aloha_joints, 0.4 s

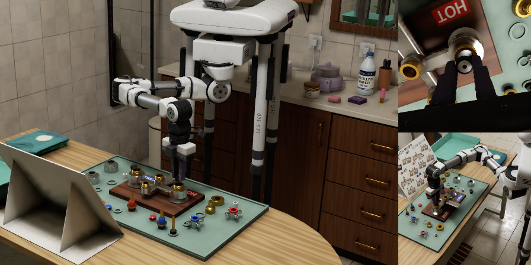R joints 52 93 -84 112 -85 94 -95, 695 34 118, 0 0 -100, 41 91 0, 22. Torso joints 607. Base. Camera 2271 661 935, -88 -31 -36, -35 94 3
[0.910, 1.623, -1.464, 1.960, -1.477, 1.647, -1.658, 0.20, 0.607, 0.000, 0.000, 0.000]

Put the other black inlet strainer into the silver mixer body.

[0.908, 1.616, -1.474, 1.963, -1.486, 1.639, -1.656, 0.10, 0.607, 0.000, 0.000, 0.000]
